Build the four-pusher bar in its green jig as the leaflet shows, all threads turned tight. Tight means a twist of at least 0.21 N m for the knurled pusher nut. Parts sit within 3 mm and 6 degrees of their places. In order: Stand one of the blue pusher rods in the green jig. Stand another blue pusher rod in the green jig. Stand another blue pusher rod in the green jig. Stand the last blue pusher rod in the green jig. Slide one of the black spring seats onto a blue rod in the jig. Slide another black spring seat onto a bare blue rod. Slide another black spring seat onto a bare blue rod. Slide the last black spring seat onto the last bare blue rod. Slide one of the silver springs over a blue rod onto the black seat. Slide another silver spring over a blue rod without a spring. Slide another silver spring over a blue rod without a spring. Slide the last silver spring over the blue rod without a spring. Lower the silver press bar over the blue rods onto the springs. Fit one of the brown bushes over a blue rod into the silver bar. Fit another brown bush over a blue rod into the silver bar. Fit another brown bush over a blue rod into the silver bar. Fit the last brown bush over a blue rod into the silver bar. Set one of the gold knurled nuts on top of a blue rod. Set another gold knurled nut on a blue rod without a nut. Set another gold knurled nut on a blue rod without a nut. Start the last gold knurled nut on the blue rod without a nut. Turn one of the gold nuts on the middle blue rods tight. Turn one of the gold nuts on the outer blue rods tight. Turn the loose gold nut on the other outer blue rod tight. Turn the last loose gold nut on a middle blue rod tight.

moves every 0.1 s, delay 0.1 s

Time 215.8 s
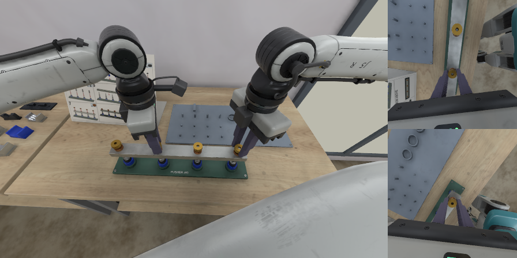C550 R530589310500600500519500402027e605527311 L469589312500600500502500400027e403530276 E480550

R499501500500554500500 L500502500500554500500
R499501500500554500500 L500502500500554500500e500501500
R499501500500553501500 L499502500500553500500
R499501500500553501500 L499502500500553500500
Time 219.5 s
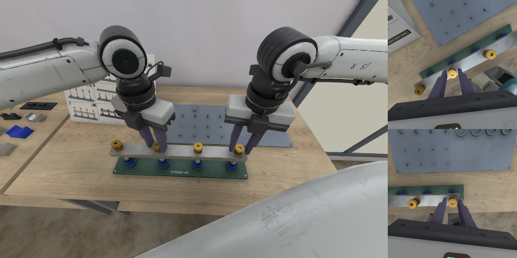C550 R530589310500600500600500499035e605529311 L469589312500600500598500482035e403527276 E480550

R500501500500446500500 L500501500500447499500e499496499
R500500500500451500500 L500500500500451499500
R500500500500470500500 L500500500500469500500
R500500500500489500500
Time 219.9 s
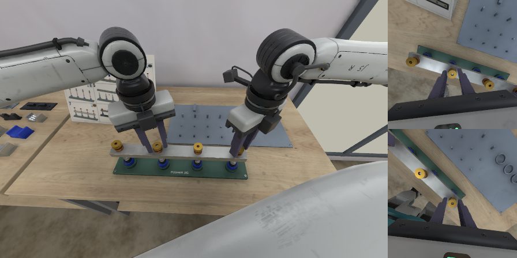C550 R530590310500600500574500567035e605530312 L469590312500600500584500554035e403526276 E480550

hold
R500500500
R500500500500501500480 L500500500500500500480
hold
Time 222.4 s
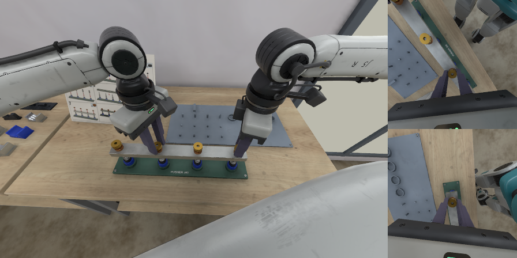C550 R530589310501600500449501414027e605526311 L469589312500600500435500424027e403531277 E480550

R499502500500553501500 L500501500500554500500
R499502500500553500500 L500501500500554500500
R499502500500553500500 L500501501500553500500
R500502500500554500500e501496499 L500501501500553500500
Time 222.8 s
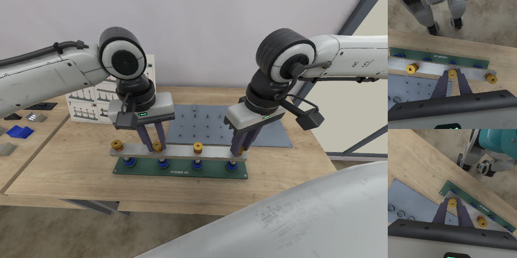C550 R530589310501600500403501477027e605525311 L469589312500600500400500495027e403532277 E480550

R500502500500554501500 L500501500500554500500
R500502500500550501500 L500501500500550500500
R499501501500531500500 L500501500500531500500e500499500
hold
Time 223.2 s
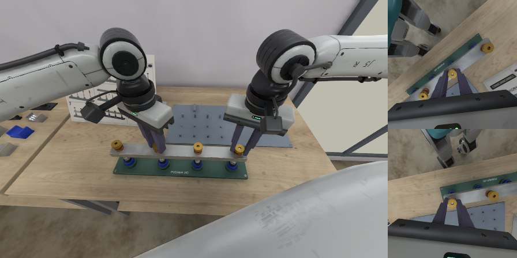C550 R530590310500600500413500550027e605524311 L469590312500600500423500564027e403533277 E480550

hold
R500501500
R500501500500500501510 L500501501500500500510
R500501500500500500508 L500501501500500500508
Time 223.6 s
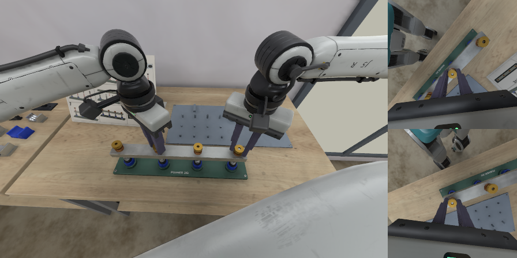C550 R530590310500600500415500553027e605525311 L469590312500600500426500567027e403533277 E480550

R500500501500496500500 L500500500500496500500
R500500501500477500500 L500500500500477500500
R500500500500457500500 L500499500500457500500
R500500499500448500500 L500499500500448500500e499496499
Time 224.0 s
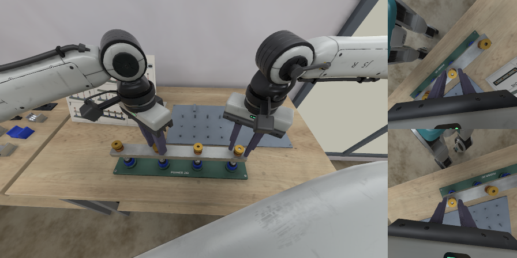C550 R530590310500600500405500532035e605526311 L469590312500600500412500547035e403533277 E480550

R500500500500446500500e501499499 L500500500500447500500
R500500501500446500500 L500500501501447500500
R500500500500447500500 L500500500501447500500
R500501499500447500500 L500501500500446500500
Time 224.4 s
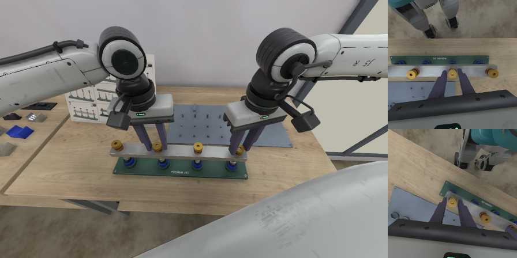C550 R530590310500600500412500452035e605526311 L469590312500600501405500469035e403531276 E480550

R500500500500447500500 L500500501500446500500
R500500500499447500500 L500500500500447500500
R500500500499447500500e500500500 L500500500500447500500e500497500
R500500500500446500500 L500500500500447500500
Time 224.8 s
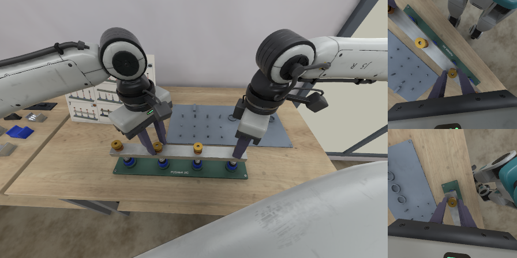C550 R530590310500600500474500404035e605527311 L469590312500600500457500410035e403530277 E480550

R500500500500446500500 L500500500500447500500
R500500500500447500500 L500500500500447499500e499496499
R500500500500447500500e500501500 L500500500500447499500
R500500500500447500500 L500500499500446500500
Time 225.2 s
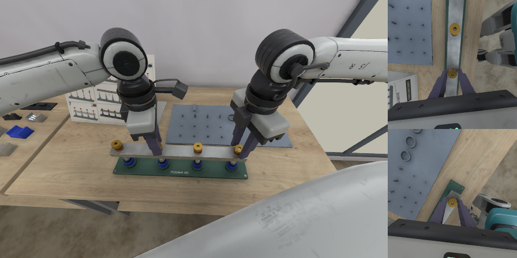C550 R530590310500600500552500415035e605528311 L469590312500600500536500407035e403529276 E480550

R500500500500447500500 L500500499500446500500
R500500500500446500500e500501500 L500500500500447500500
R500500500500446500500 L500500501500447500500
R500500500500447500500 L500500500500447500500e499495499
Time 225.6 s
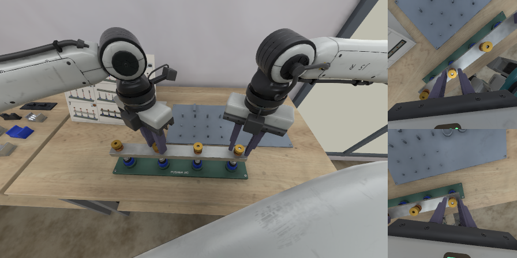C550 R530589310500600500598500480035e605529311 L469590312500600500593500463035e403528276 E480550

R500500500500447500500 L500500500500447499500
R500500500500447500500 L500500500500447499500
R500500500500450500500e499500501 L500500500500450500500e501494499
R500500501500469500500 L500500500500469500500
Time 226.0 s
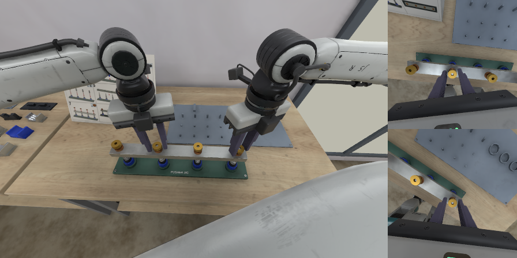C550 R530590310500600500582500557035e605530312 L469590312500600500591500541035e403526276 E480550

R500500500 L500500500500489500500
R500500500500499500500
L500500500
R500500500500500500478 L500500500500501500478
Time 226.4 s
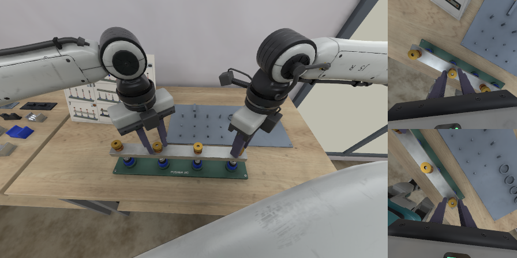C550 R530589310500600500571500571035e605529311 L469590312500600500582500557035e403525276 E480550

hold
hold
hold
hold
